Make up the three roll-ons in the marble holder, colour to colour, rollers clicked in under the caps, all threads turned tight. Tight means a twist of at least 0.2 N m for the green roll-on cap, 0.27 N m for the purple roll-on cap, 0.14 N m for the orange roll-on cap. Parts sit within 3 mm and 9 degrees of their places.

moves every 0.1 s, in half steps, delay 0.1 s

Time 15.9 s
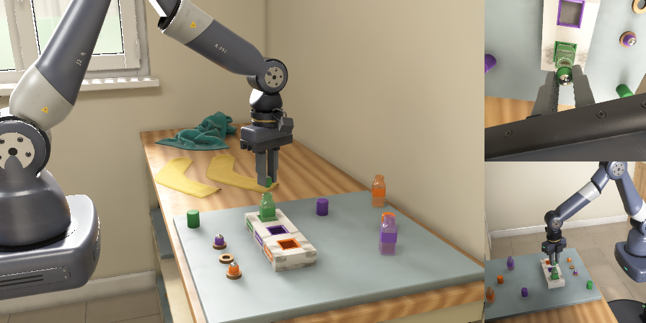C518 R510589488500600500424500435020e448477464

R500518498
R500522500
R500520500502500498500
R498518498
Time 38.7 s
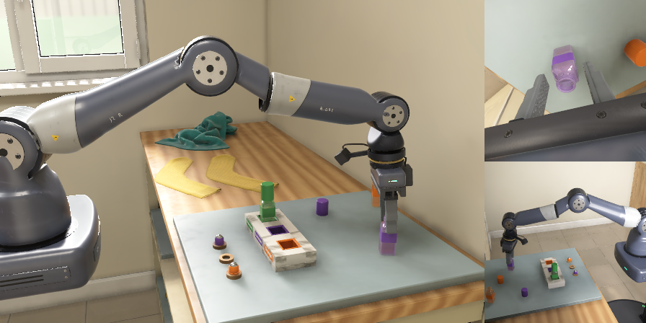C518 R570606462510599499511500599048e484522454

R500520500
R500512500500500498460
R498504500500500498460
R498502500500500500460
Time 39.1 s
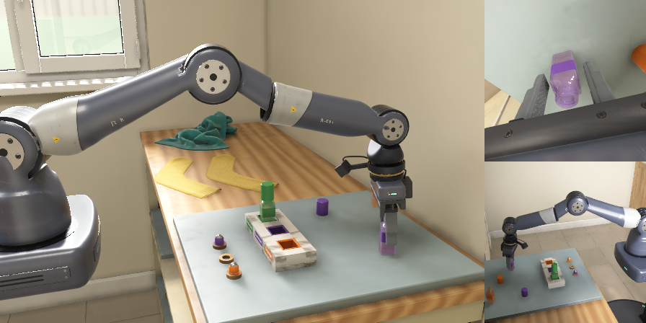C518 R570610462511599499511500599040e485524454

R498498500500500500464
hold
hold
R496494500500496500500
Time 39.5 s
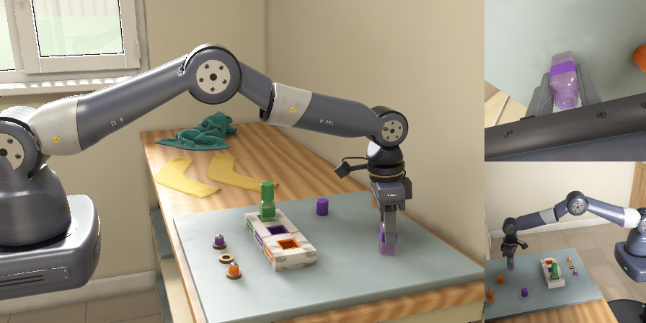C518 R570610462511599499511500599030e485524454

R484474502500474500500
R466452506500448500500
R438446512500424500500
R414456518500410500500
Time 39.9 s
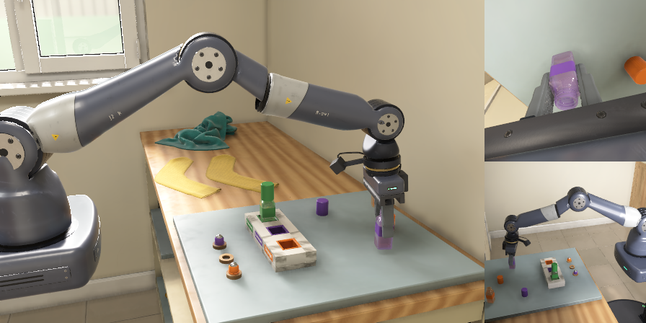C518 R565604463511599501484500599030e479511454

R400466521500404500500
R396474521500402502500
R392482521500400502500
R392488521500402500500
